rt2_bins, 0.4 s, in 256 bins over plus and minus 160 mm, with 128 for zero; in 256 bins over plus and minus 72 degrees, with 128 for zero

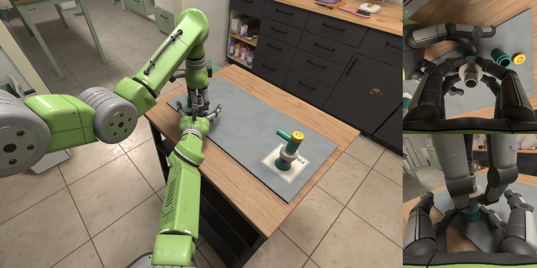R 557 296 46, 72 67 -21, 68 -73 -1, 126, tips 18 -75 147, 18 72 147, -18 26 150, -18 -27 150. L 558 302 70, 3 -2 -100, 46 89 -1, 16, tips 20 17 145, 18 -15 145, -18 -21 145, -18 25 146. Base. Camera 211 -125 528, 43 51 -75, 76 -65 0

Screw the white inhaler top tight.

0 128 128 128 128 128 128 0 128 128 128 128 128 128 128 128 128 128 128 128 129 129 126 128 128 57 254 128 123 123 128 135 120 128 134 120 128 122 119 128 128 128
